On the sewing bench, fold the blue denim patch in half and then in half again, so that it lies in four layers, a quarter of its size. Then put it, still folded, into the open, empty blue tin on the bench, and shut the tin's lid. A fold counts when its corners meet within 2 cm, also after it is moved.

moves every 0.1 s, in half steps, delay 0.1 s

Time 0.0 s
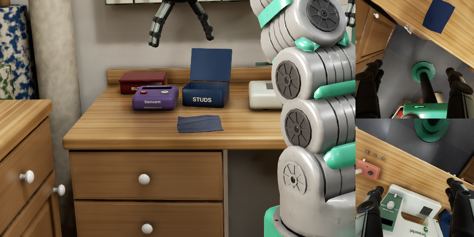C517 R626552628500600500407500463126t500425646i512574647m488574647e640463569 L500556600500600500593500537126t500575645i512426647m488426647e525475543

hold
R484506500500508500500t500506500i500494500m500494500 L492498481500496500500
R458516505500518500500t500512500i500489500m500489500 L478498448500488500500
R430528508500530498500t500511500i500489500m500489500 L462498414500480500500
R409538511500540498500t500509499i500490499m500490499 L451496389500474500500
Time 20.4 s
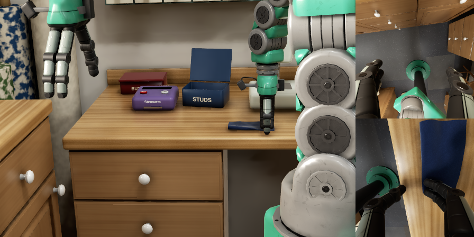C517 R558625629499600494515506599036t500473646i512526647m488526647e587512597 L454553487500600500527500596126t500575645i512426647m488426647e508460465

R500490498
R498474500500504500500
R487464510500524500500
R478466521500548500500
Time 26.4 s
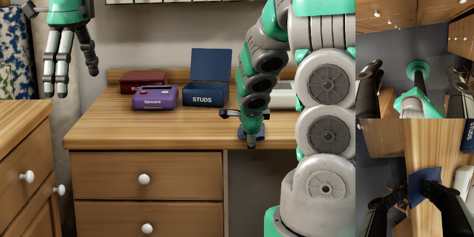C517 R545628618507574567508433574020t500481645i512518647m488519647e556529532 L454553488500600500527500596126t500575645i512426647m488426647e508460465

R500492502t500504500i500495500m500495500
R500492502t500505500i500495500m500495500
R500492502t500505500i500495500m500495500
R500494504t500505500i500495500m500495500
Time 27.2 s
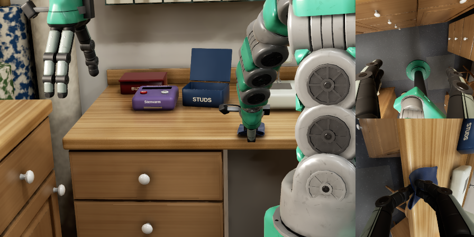C517 R545625619507574567508433574000t500492646i512507647m488507647e557527533 L454553488500600500527500596126t500575645i512426647m488426647e508460465

Rt500506499i500493499m500494499
R500498502t500503499i500497499m500497499
R501484510490502501500t500508497i500493497m500494497
R500468520478502503500t500511495i500491496m500491496
R502456530468502504500t500510496m500492497
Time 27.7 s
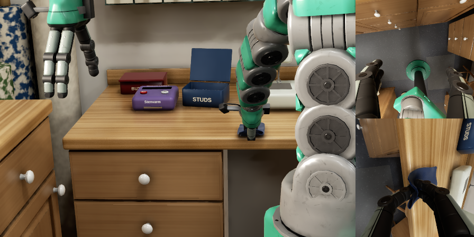C517 R545623620507577563509437577000t500493647i512506648m488506648e559520541 L454552488500600500527500596126t500575645i512426647m488426647e508460465

R504448536462500504500t500509496i500492497e559410624
R507444541458500505500m500493497e569422627
R503442546457500507500i500493497e574438628
R506450548456500505500t500508496
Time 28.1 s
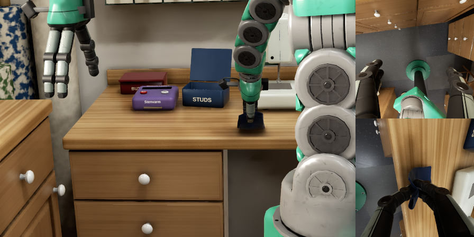C517 R546613627505592539510460591000t500493647i512505648m488506648e572503568 L454553487500600500527500596126t500575645i512426647m488426647e508460464

R504458548456498505500
R506468550456500505500
R510474549458500505500
R506490548460500505500
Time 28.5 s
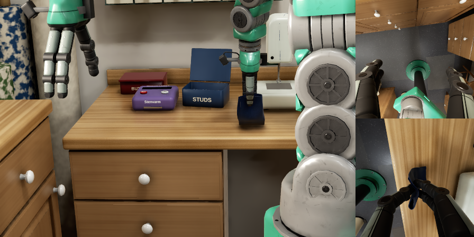C517 R547604637501600509511491599000t500492647i512505648m488506647e582504592 L454553488500600500527500596126t500575645i512426647m488426647e508460464

R505510544464500504500
R504528536472500503500e503570576
R503536522482500502500
R499532510
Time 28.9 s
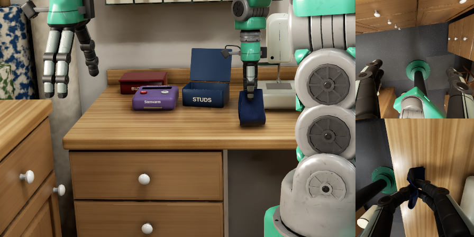C517 R548606644499599487511513598000t500492647i512505648m488506647e583514605 L454553488500600500527500596126t500575645i512426647m488426647e508460465

L500500500
hold
R500500500
hold
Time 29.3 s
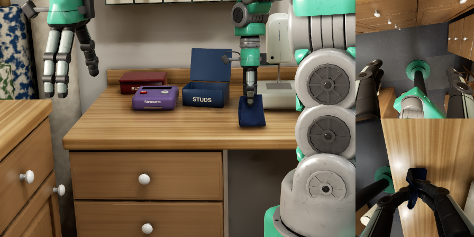C517 R548610645498599483511517598000t500492647i512505648m488506647e583518609 L454552488500600500527500596126t500575645i512426647m488426647e508460465

R500504498496504502500
R502510498492512503500
R504520498488520503500
R508526499484526504500
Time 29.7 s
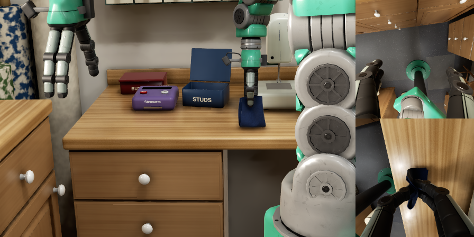C517 R548612645495598479518522596000t500492647i512505648m488506647e584521611 L454552488500600500527500596126t500575645i512426647m488426647e508460465

R510530499481528506500
R506532497483528506500
R506534497488520503500
R502532498494510501500
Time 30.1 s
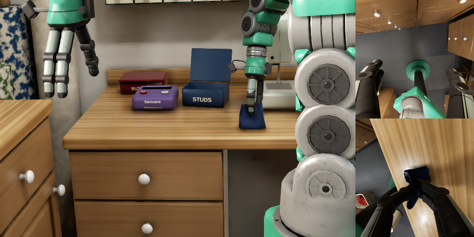C517 R550618644487594469534533588000t500492647i512505648m488506647e588528616 L454552488500600500527500596126t500575645i512426647m488426647e508460465

R500524498
hold
hold
hold
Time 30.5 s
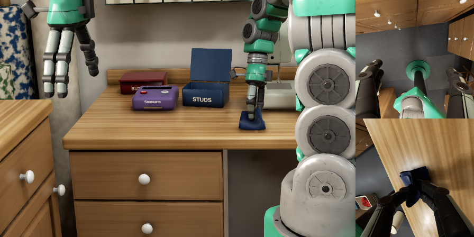C517 R549621644487594468536534587000t500492647i512505648m488506647e588530617 L454552488500600500527500596126t500575645i512426647m488426647e508460465

R503500508
R504500514
R504500518
R504500516
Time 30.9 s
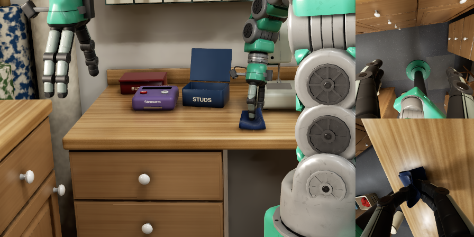C517 R550621646487594468536534587000t500492647i512505648m488506647e588531618 L454552488500600500527500596126t500575645i512426647m488426647e508460465

R503500512
Rt500508497i500494497m500494498
R500498504t500501498i500500498m500501499
R501498506t500490499i500512499m500512499
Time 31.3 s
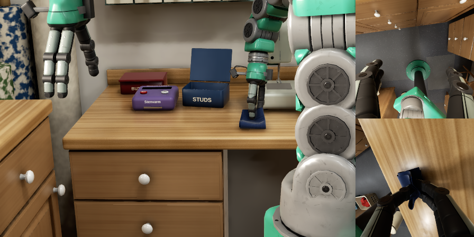C517 R550621648487594468536534587000t500492647i512505648m488506647e589533619 L454552488500600500527500596126t500575645i512426647m488426647e508460465

R503498508t500482499i500517499m500518499
R503500508t500482500i500519500m500518500
R501498508
R501498508
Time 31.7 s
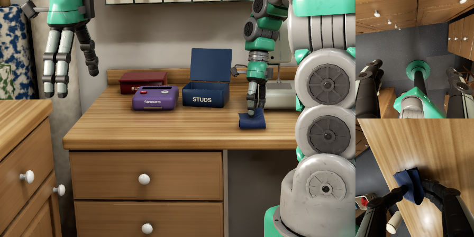C517 R551621649487594468536534587032t500475646i512524647m488524647e589534620 L454552488500600500527500596126t500575645i512426647m488426647e508460465

R503498510
R503496508
R500478504506496499500
R500460496512492497500
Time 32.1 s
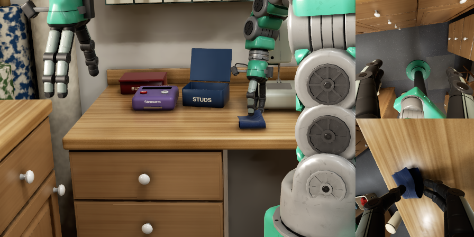C517 R551619651487594470535533588036t500473646i512526647m488526647e589533620 L454553488500600500527500596126t500575645i512426647m488426647e508460465

R499460476517490494500
R497472454519488494500
R496482434521486491500
R499488426523486491500
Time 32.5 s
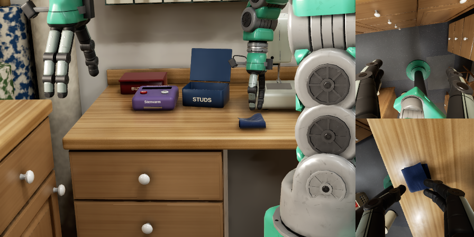C517 R551613645492598480529521593036t500473646i512526647m488526647e588521612 L454552488500600500527500596126t500575645i512426647m488426647e508460465

R499496424521488493500e493440420
R498498436515490494500
R496500450512492497500
R499500478506496497500 L500500500
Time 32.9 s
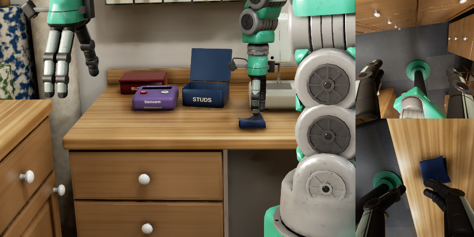C517 R551612630498600495522506597036t500473646i512526647m488526647e587506594 L454552488500600500527500596126t500575645i512426647m488426647e508460465

hold
hold
R500500500
R502504502500496500500
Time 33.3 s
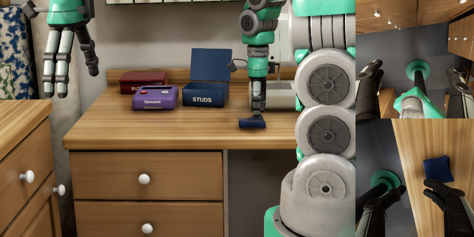C517 R551612629499600495521505598036t500473646i512526647m488526647e586506594 L454552488500600500527500596126t500575645i512426647m488426647e508460465

R507516507500490500500
R511526511500484500500
R514532514500478500500
R512536513500480500500
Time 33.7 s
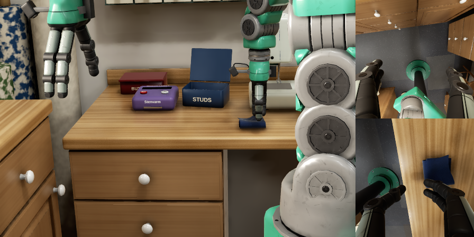C517 R553617631499600495510505599036t500473646i512526647m488526647e586509596 L454552488500600500527500596126t500575645i512426647m488426647e508460465

R507538507
R502534502
R502528500
R500522498
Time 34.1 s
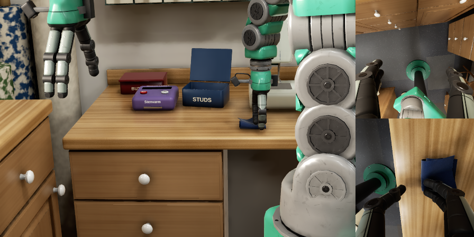C517 R554623632500600495506505600036t500473646i512526647m488526647e586513598 L454552488500600500527500596126t500575645i512426647m488426647e508460465

R500512500
R500500500
R500488500500498500500
R496478498
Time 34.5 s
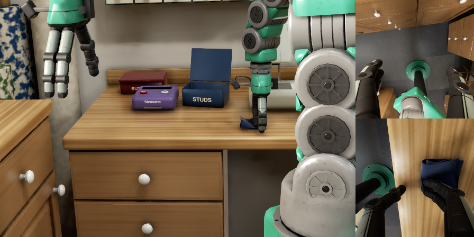C517 R554624632500600495506505600036t500473646i512526647m488526646e586515598 L454552488500600500527500596126t500575645i512426647m488426647e508460465

R488468497500500500500
R477470495
R467480492
R463492490
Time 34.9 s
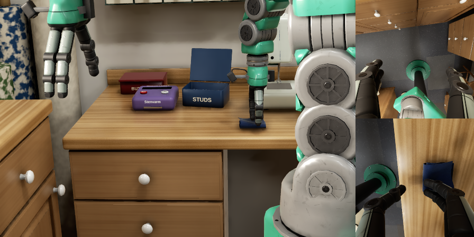C517 R551618632500600495505505600036t500473646i512526647m488526647e585511597 L454552488500600500527500596126t500575645i512426647m488426647e508460465

R465496492
R475498495
R488498499
hold
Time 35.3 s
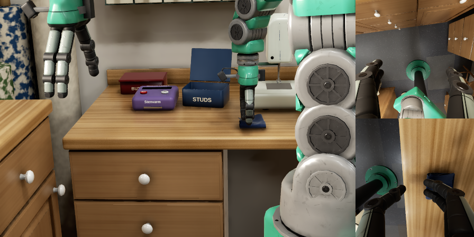C517 R544618630500600495505505600036t500473646i512526647m488526647e579512595 L454552488500600500527500596126t500575645i512426647m488426647e508460465

hold
hold
R500510500
R500522500
R500524500
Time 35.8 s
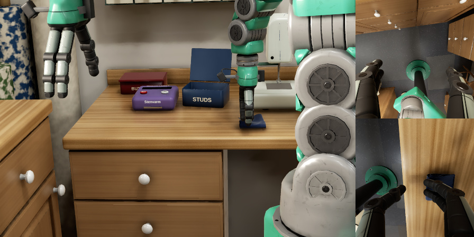C517 R544620630500600495505505600036t500473646i512526647m488526647e579514595 L454552488500600500527500596126t500575645i512426647m488426647e508460465

R498518502
R498510504
R499504508
R501498510
